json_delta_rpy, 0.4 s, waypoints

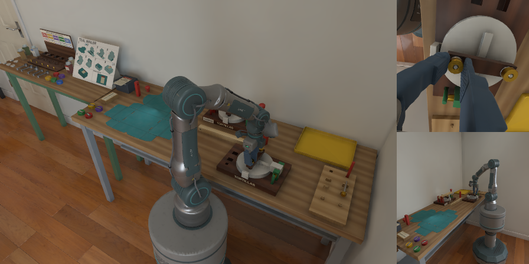R 346 -98 102, 5 0 -100, 100 -1 5, 24. Base. Camera -508 -497 987, 60 50 -62, 63 -78 -2

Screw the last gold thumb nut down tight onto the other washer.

{"arm": {"position": {"x": -1.4, "y": -5.0, "z": 0.0}, "rotation": {"roll": 0.0, "pitch": 0.0, "yaw": -21.7}, "grip": 0.00}, "base": {"forward": 0.1, "left": -0.1, "turn_left": 0.0}}
